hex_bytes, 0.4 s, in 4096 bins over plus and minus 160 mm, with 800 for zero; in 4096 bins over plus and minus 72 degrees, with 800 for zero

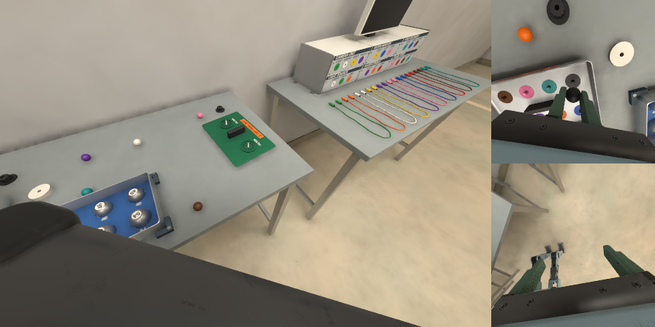R 461 138 106, 0 100 0, 97 0 -25, 110. L -746 383 170, 1 100 0, 100 -1 -1, 26. Base. Camera 1289, 0 78 63, 100 0 0

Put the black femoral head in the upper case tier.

8008008008008008000007F97F9A1380E7FF800FFF800800800
